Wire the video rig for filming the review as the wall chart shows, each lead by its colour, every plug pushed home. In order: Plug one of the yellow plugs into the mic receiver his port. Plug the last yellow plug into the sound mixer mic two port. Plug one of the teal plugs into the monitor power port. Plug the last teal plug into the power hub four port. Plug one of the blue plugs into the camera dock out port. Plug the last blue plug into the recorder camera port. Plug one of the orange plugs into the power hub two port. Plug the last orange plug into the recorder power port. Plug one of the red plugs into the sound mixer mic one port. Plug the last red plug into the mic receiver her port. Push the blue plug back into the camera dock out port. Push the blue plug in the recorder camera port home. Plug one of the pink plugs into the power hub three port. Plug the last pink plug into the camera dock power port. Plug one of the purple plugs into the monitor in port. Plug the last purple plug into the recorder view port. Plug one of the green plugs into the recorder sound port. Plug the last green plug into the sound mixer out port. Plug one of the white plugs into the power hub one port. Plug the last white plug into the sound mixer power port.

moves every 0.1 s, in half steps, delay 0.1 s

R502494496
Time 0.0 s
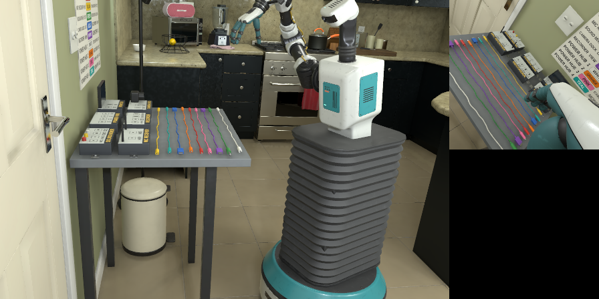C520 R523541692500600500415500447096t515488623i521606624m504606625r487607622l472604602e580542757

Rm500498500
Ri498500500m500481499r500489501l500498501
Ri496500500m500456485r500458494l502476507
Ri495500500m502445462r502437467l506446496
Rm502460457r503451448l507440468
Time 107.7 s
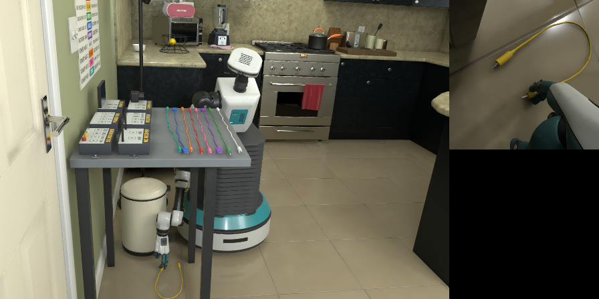C520 R428827713464586536536548420076t515526624i523623614m505611624r490540566l478539559e456705750

Rm501500501
hold
Rm500500501
Rm500501500
Rm500503500
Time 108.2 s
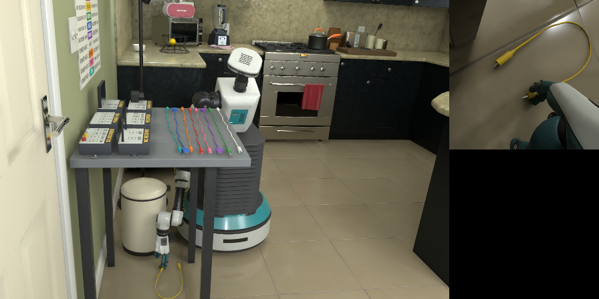C520 R428827713464586536536548420075t515526624i522623615m504610625r490540566l478539559e456705750

Rm500505499
Rm501505498
Rm501503498
Rm502503498
Rm503503499
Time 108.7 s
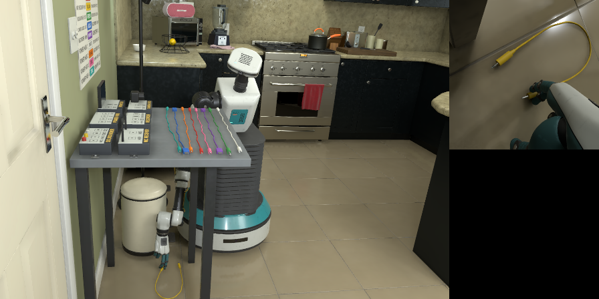C520 R428827713464586536536548420076t515526624i522623614m503611625r490540566l478539559e456705750

Rm503504499
hold
R500496500m503503500
hold
hold
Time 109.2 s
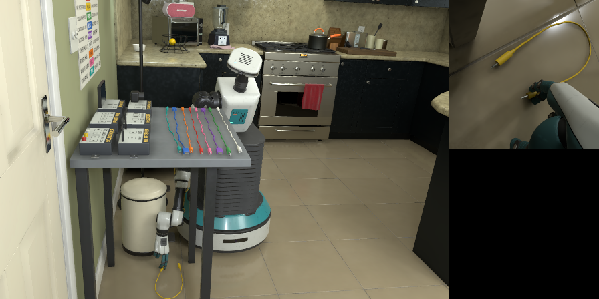C520 R428826713463586536536548420076t515526624i523623614m504611625r490540566l478539559e456705750

Rm502503499
Rm501504499
R501494502
Rm501505498
R500492500m501504498
R500492500m501502499
R500488500
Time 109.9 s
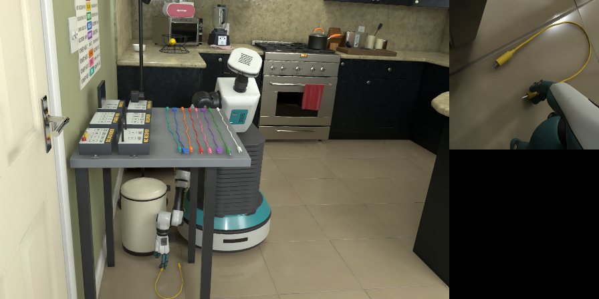C520 R428826713464586536536548420077t515526624i522623614m504612624r490540566l478539559e456705751

R499486498m501500500
R498482497m501499501
R499482498
R499480498m502499501
R499480498m501500500
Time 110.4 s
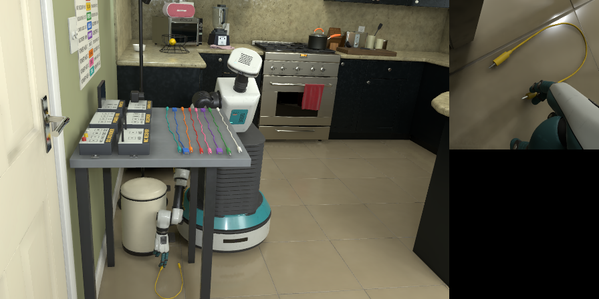C520 R427823713463586536536548420076t515526624i521622615m504611625r490540566l478539559e454704755

Rm499500500
Ri499500500
hold
R500496500
hold
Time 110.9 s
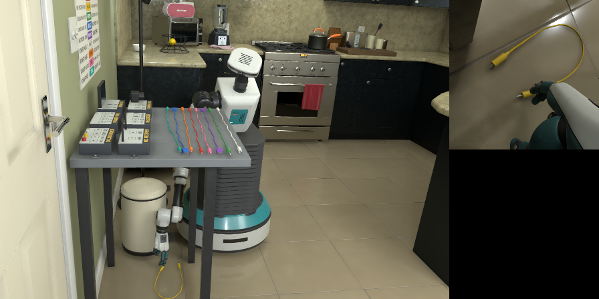C520 R427821712463586536536549420076t515526624i520621615m504611625r490540566l478539559e453704757

hold
hold
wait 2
Ri502495503
hold
Ri502495503
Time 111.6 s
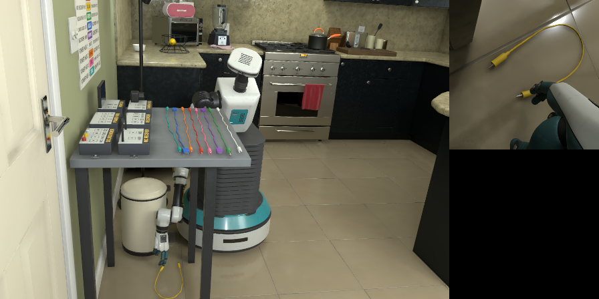C520 R427821712463586536536549420075t515526624i520620616m504611625r490540566l478539559e452704757

Ri501495503
Ri500495503
Ri500495503
Ri500498501
Ri500501500
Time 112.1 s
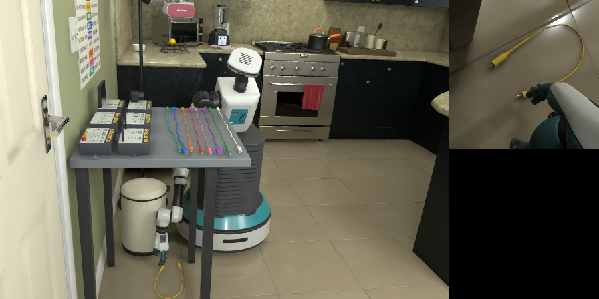C520 R427821712463586536536548420071t515526624i522611622m504611625r490540566l478539559e452704757

hold
Ri500502499
Ri500501499
hold
hold
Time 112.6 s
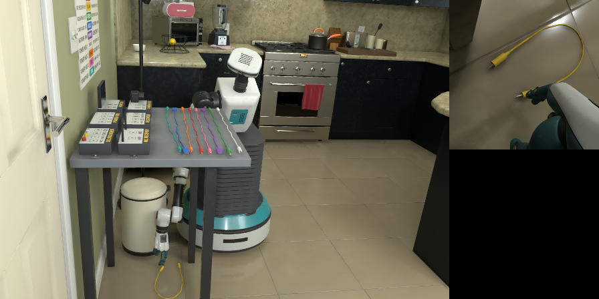C520 R427821712463586536536548420071t515526624i522611622m504611625r490540566l478539559e452704757

Ri501505497
Ri502505497
hold
Ri501505497
hold
Ri500505497
Ri500505497
hold
Ri501505497
Ri501505497
hold
Ri500505497
Ri500505497
hold
Ri500505497
hold
Ri500505497
Ri501505497
Ri501505497
Ri501505497
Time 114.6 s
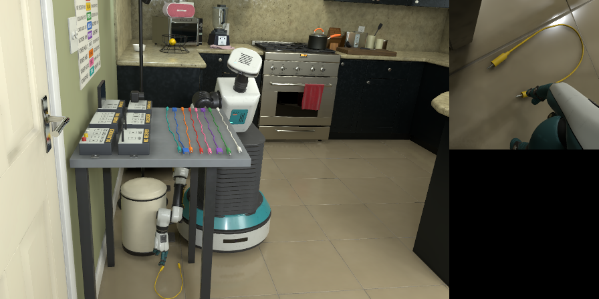C520 R427821712463586536536548420073t515526624i523616620m504611625r490540566l478539559e452704757

Ri500505497
Ri500505497
Ri500505497
Ri500505497
Ri501505497
Ri501505497
Ri501505497
Ri500505497
Ri500505497
Ri500506496
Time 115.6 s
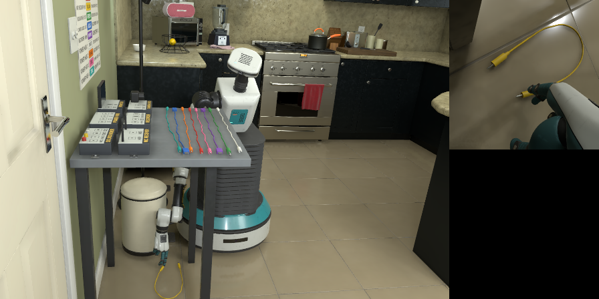C520 R427821712463586536536548420076t515526624i524622616m504611625r490540566l478539559e452704757

Ri500506495
Ri500506495
Ri501506495
hold
Ri501506495
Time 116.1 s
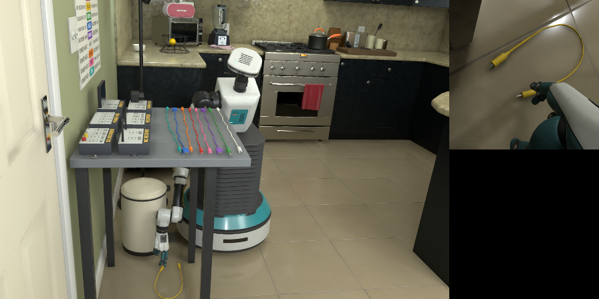C520 R427821712463586536536548420080t515526624i524630611m504611625r490540566l478539559e452704757

Ri500506495
hold
Ri500502498
hold
Ri500499501
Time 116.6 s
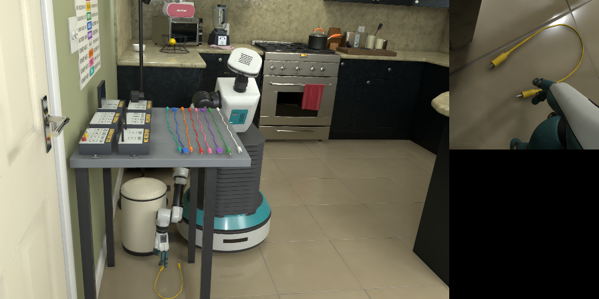C520 R427821712463586536536548420082t515526624i525635607m504611625r490540566l478539559e452704757

hold
hold
hold
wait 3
R500504500
R498512501
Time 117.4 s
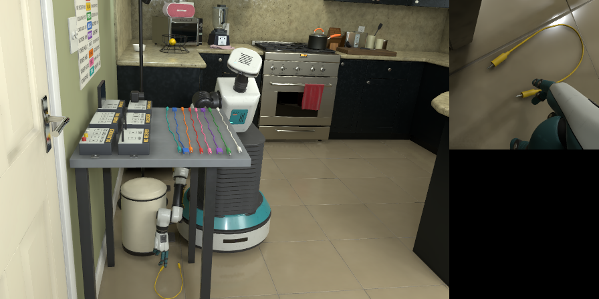C520 R427821712463586536536548420082t515526624i525634607m504611625r490540566l478539559e452704757

R500516500
R500514503
R501508502
R501504502
R500502500
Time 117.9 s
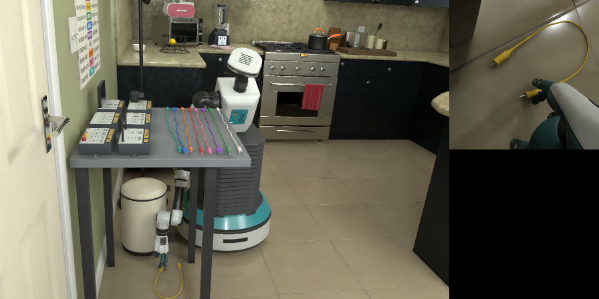C520 R427825713463586536535549420082t515526624i525634607m504611625r490540566l478539559e455704751

R502502499
hold
hold
hold
hold
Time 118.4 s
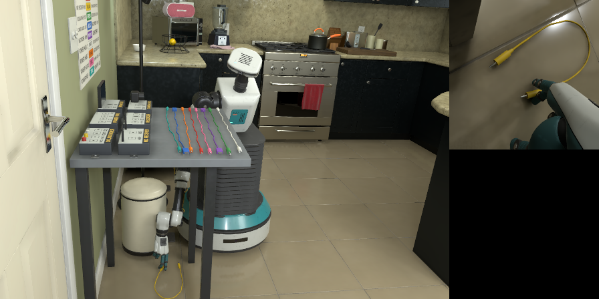C520 R427826712463586536536548420082t515526624i525634607m504611625r490540566l478539559e456704749

Ri499495504
Ri498489508
hold
Ri499492505
Ri499494504m500501499
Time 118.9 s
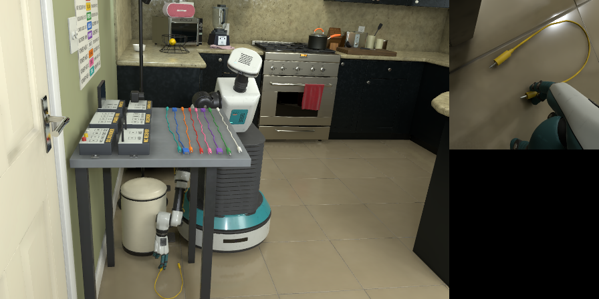C520 R427826712463586536536548420077t515526624i523625614m504611625r490540566l478539559e456704749

Ri499494504
Rm501503498
Rm502504498
Rm502505498
Ri499497502m503506499
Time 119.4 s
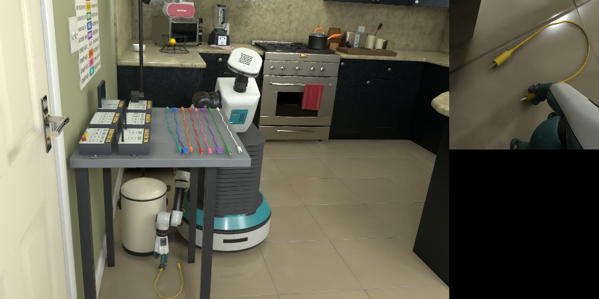C520 R427826712464586536536548420076t515526624i523622617m504611624r490540566l478539559e456704749

Rm503506500
Rm503504500
Rm503505500
hold
Rm503505499
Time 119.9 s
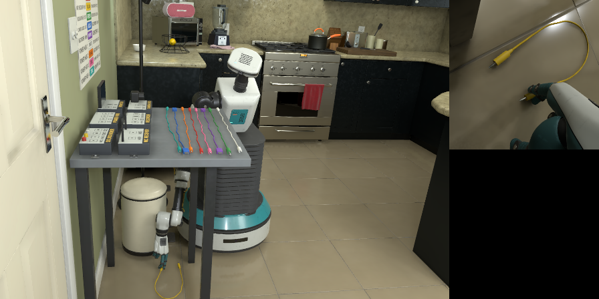C520 R427826712464586535535548420076t515526624i524621617m504612626r490540566l478539559e456704749

Rm503505498
Rm503504497
Rm502504496
Rm502504496
hold
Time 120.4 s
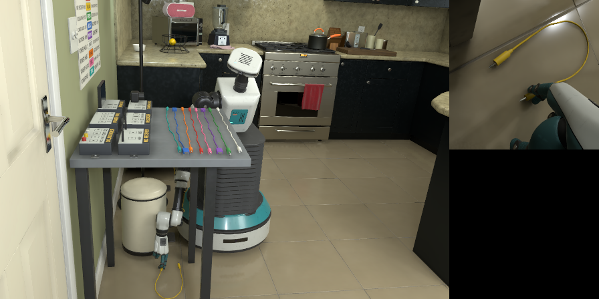C520 R427826712464586535535548420076t515526624i524621617m504611623r490540566l478539559e456704749

Rm502505499
Rm501502502
Rm501498503
Rm501496504
R500494503m502498503
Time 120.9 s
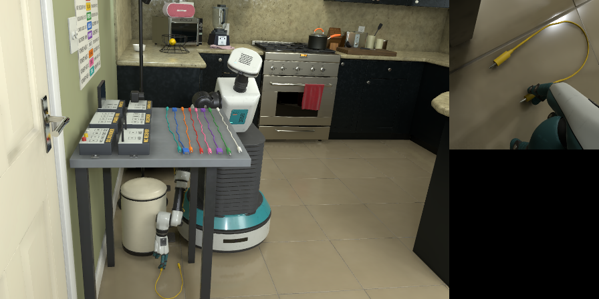C520 R427826712464586535536548420075t515526624i524620617m504610625r490540566l478539559e456704749

R500492503m502501501
R498490501m502505498
R499486498m501507495
R498484497m500506495
R498482497m500506495
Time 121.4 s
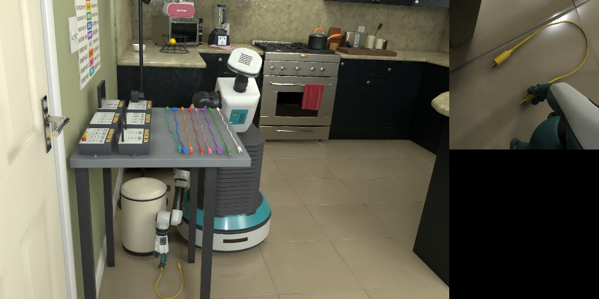C520 R427825713463586536536548420075t515526624i523619618m505612624r490540566l478539559e455704751

R498480497m499500500
R499478498m499498502
R499482498m499497503
Rm500498502
hold
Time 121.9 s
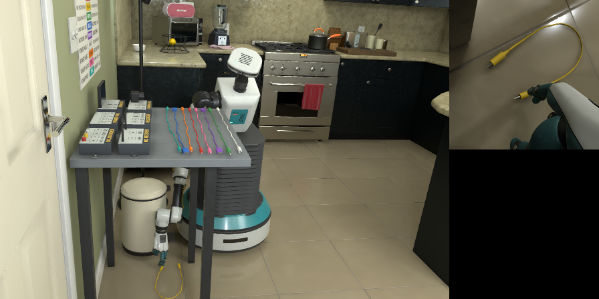C520 R426821712463586536536548420075t515526624i522618619m504613624r490540566l478539559e452704757

Rm500499500
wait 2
R503498500500506500500
R506498501502510499500
R507498500500512497500
R506498501500510497500
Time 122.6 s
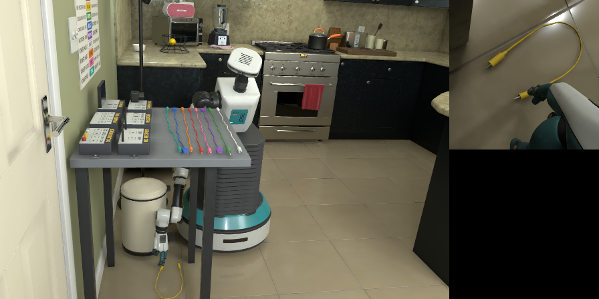C520 R427822712465586538532549419074t515526624i522618619m504611625r490540566l478539559e453704756

R506498501500510497500
R506498501502510499500
R506498501502512499500
R506498501500512497500
R504496499500512497500
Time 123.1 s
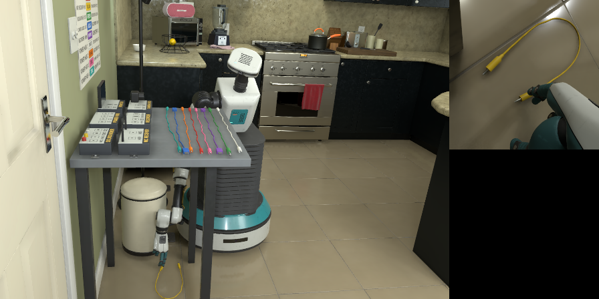C520 R428822712470586541526549417074t515526624i522618619m504611625r490540566l478539559e453704755

R504496499499510498500
R504498499500510500500
R505498504502510499500
R506498501502512499500
R506498501500512497500
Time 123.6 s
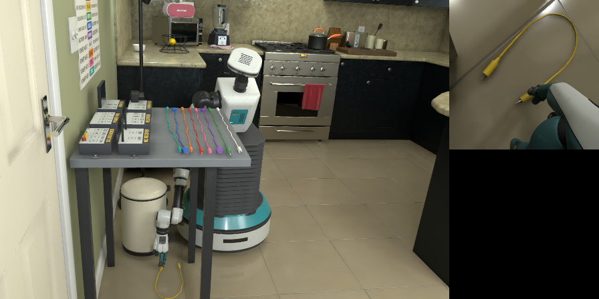C520 R430822712476586544519549415074t515526624i522618619m504611625r490540566l478539559e454704754

R506498501500512497500
R504498502500510497500
R503500500
R502504499500504500500
R502506499
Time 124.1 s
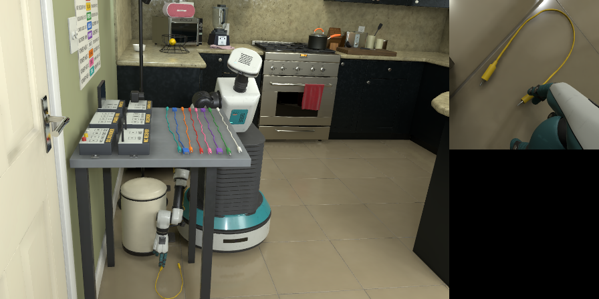C520 R431823712481587547513549414074t515526624i522618619m504611625r490540566l478539559e454704753

R500504500
R500502503
R498502501
R497502500
R498502501
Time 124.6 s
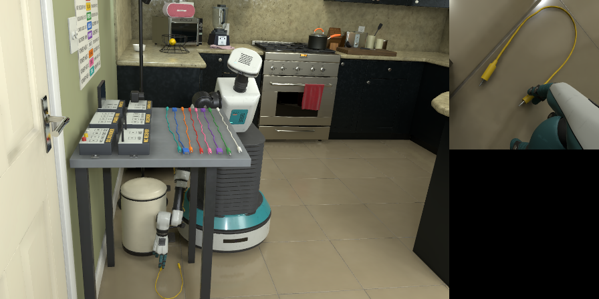C520 R431825712482586547512549414074t515526624i522618619m504611625r490540566l478539559e455704750

R498502501m501500500
R500504503
R500504503m502501500
R500502503m502502500
R500500503m503504500
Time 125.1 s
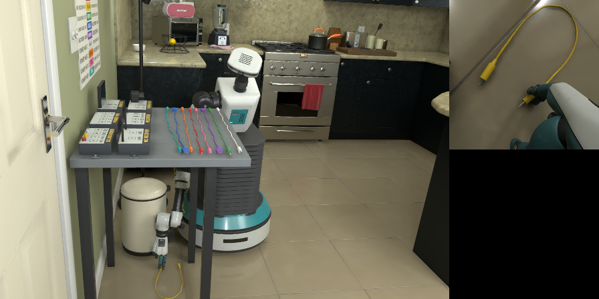C520 R430826712482587546512549413074t515526624i524619618m503610625r490540566l478539559e456704746

R500500503m503505499
Rm504507499
Rm504508498
Rm503511497
Rm503512496
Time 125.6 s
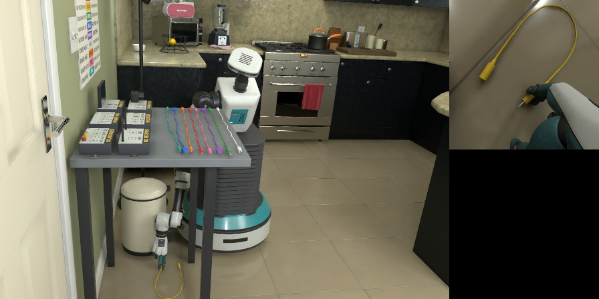C520 R430827712482587545512548413073t515526624i525618619m504609625r490540566l478539559e457704745

Rm502514495
R502498503m502515495
R502496503
R503494500m501513496
R502492499i497498501
